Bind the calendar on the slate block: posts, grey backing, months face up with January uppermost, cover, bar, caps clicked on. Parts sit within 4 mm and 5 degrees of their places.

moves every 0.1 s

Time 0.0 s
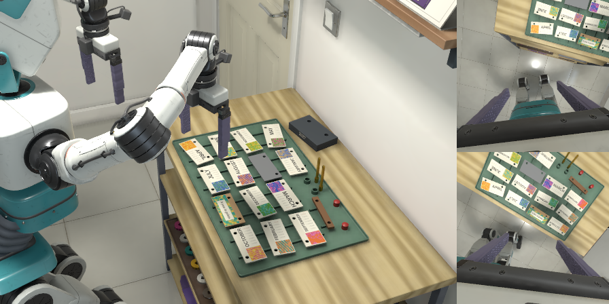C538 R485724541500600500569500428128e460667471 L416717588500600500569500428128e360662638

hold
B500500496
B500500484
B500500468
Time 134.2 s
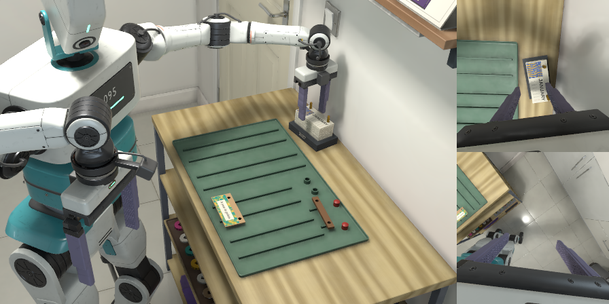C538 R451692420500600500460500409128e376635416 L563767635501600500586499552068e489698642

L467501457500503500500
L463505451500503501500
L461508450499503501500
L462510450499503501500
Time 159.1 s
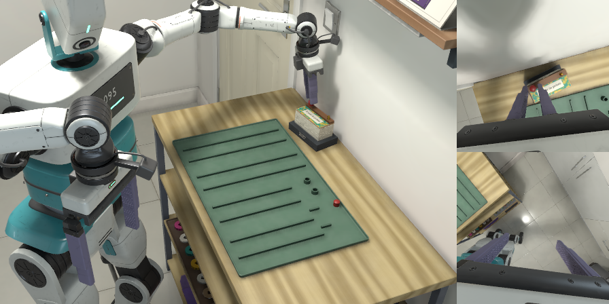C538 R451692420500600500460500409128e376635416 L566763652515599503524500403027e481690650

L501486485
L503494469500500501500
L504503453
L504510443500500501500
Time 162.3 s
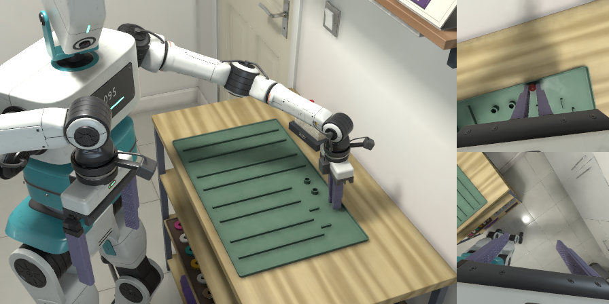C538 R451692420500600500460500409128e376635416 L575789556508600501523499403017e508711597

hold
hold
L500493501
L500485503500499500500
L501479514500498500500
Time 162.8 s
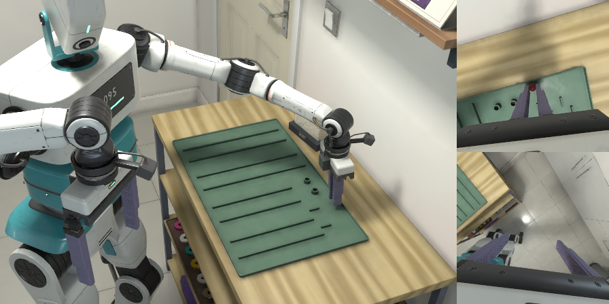C538 R451692420500600500460500409128e376635416 L575784557509600501524499403017e508710599

L501476529500496500500
L501475545500494501500
L502476555500493501500
L502479560500492501500
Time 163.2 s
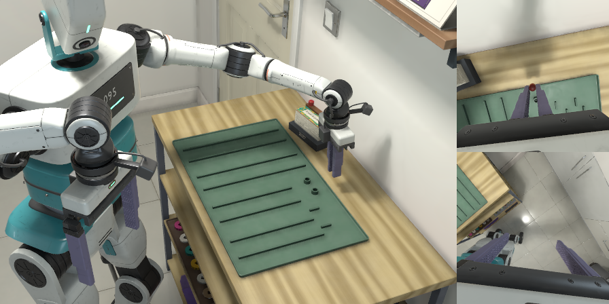C538 R451692420500600500460500409128e376635416 L575774578508600502533499406017e506705613

L502481561500492501500
L502483562501492500500
L502484563501492500500
L502485563500492500500
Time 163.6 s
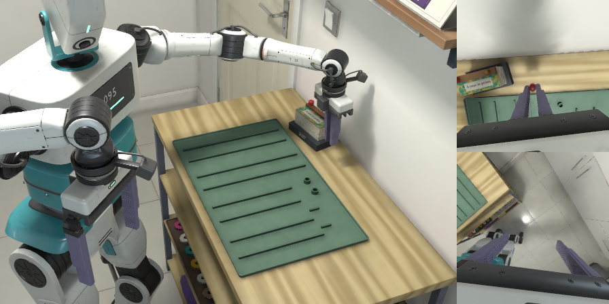C538 R451692420500600500460500409128e376635416 L576766605508600503544500410017e501700627

L502486562500492500500
L502488557501492500500
L502490550501493500500
L501495536501495500500
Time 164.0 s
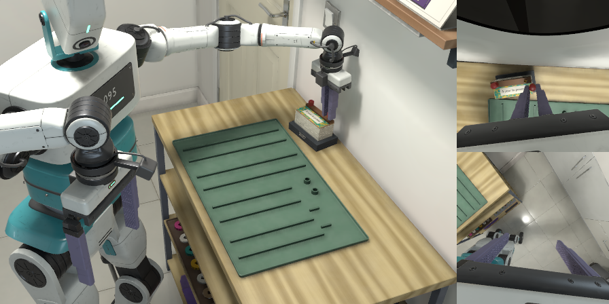C538 R451692420500600500460500409128e376635416 L576761629507600504554500416017e497696634

L501499523501497500500
L501502511
L500503503
L500504499
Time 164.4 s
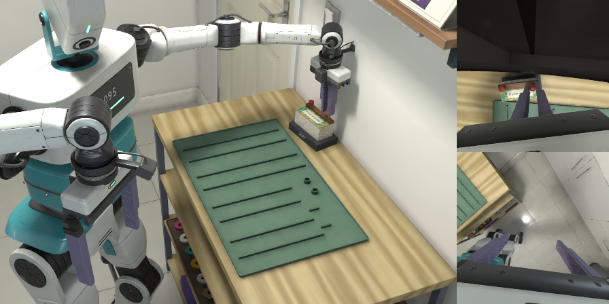C538 R451692420500600500460500409128e376635416 L577762633507600505555500417017e497695634

hold
hold
hold
L500503500
L500505500
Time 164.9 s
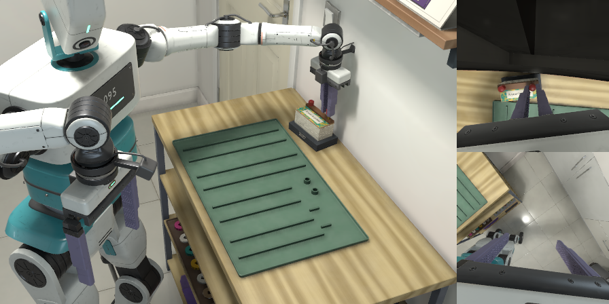C538 R451692420500600500460500409128e376635416 L577763633507600505556500417017e497696634

L500507500500500499500
L500507500
L500506500
L500506500
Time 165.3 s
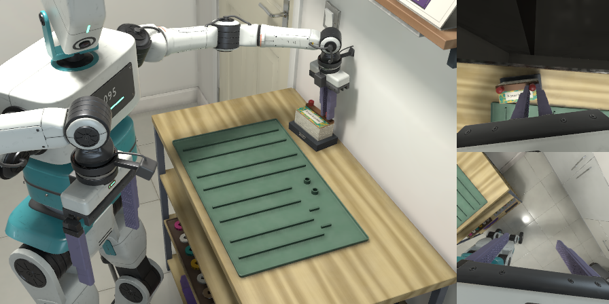C538 R450692420500600500460500409128e376635416 L577766633508600505556500417017e496697634

L500507500
L500508500
L499511500
L499513500
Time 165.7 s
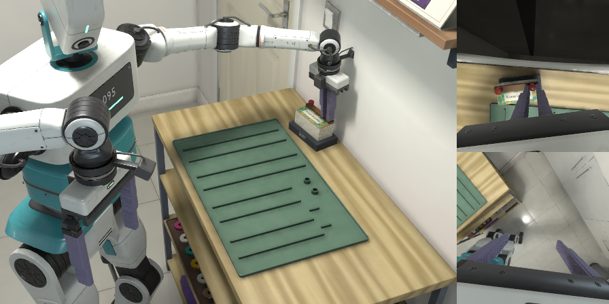C538 R450692420500600500460500409128e376635416 L577767633509599505556499417017e496697634

L499513501
hold
hold
L499506501
L499500501500500502510
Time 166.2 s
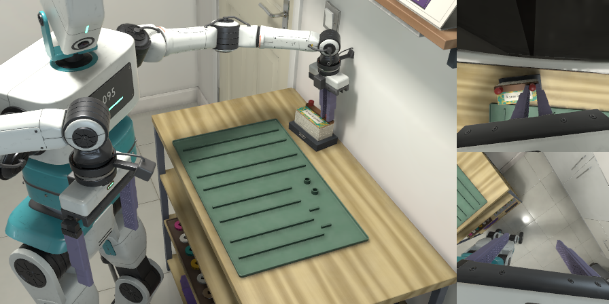C538 R450692420500600500459500409128e376635416 L577767633508600505556499417017e496697634

L500499501
hold
hold
hold
hold
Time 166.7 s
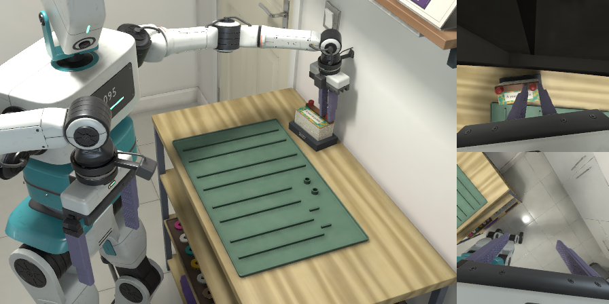C538 R451692420500600500460500409128e376635416 L577767633507600505556500417027e497697634

L500493500
L499485499500500500540
L496475498500500500540
L490468495500500500540
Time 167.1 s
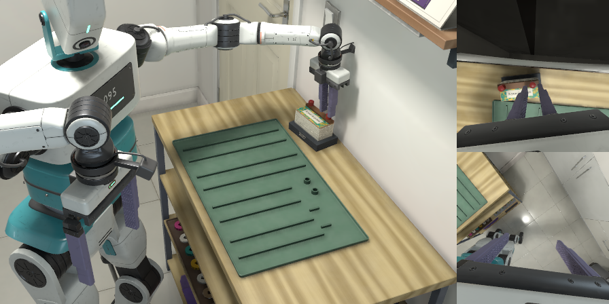C538 R451692420500600500460500409128e376635416 L576761633507600505556500417027e496695635

L476469488500500500540
L463475481500500500540
L454480477499500501540
L450482474499500501540
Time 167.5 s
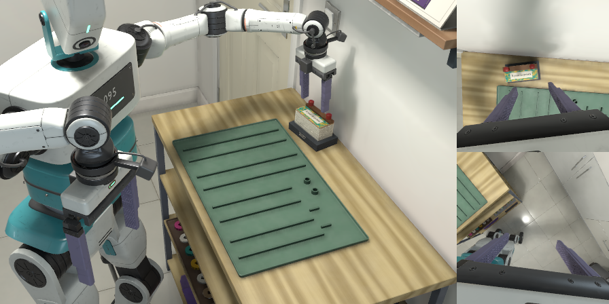C538 R450692420500600500460500409128e376635416 L562749625508600505556500417094e486690647

L449484474499500501535
L450484474
L455486476
L461488480
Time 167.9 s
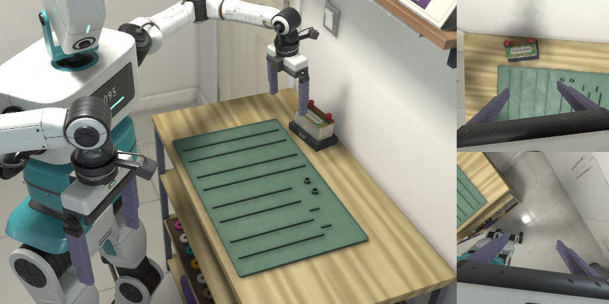C538 R450692420500600500460500409128e376635416 L541742614509599505556500417128e475683655

L472492486
L484495491
L493498495
L498499498500500501500
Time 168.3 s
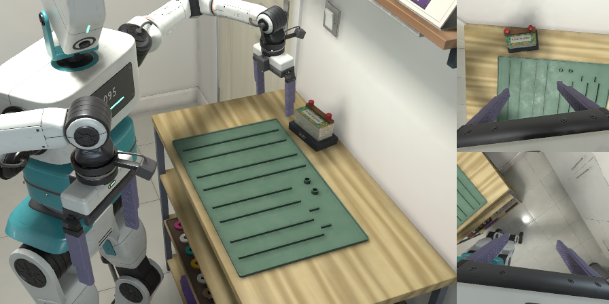C538 R451692420500600500460500409128e376635416 L533739610508600505556499417128e472681657

hold
hold
hold
hold
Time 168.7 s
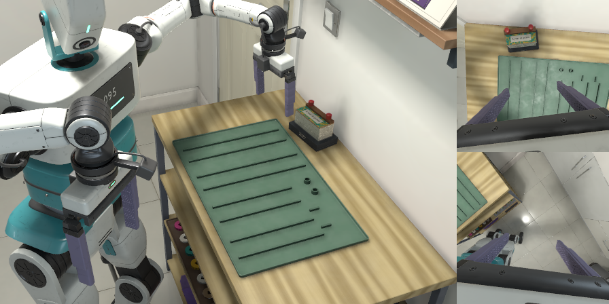C538 R451692420500600500460500409128e376635416 L532739610507600505556500417128e472681656

hold
hold
hold
hold
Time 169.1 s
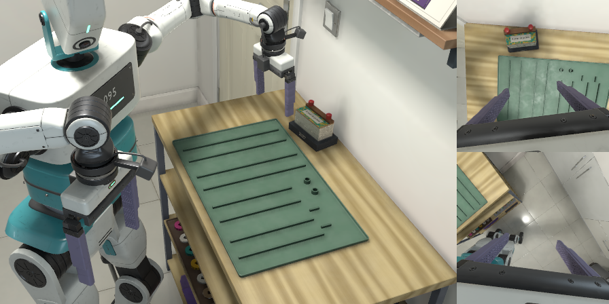C538 R451692420500600500460500409128e376635416 L532739610507600505556500417128e472681656

done
